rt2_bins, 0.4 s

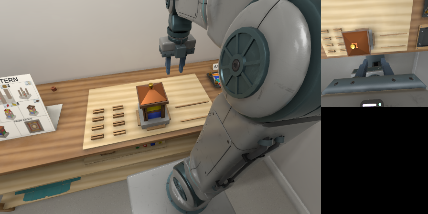R 415 -53 339, 0 1 -100, -6 -100 -1, 40. Camera -4 128 681, 60 -18 -78, -29 -96 0

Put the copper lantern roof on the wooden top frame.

1 128 128 128 128 128 128 163
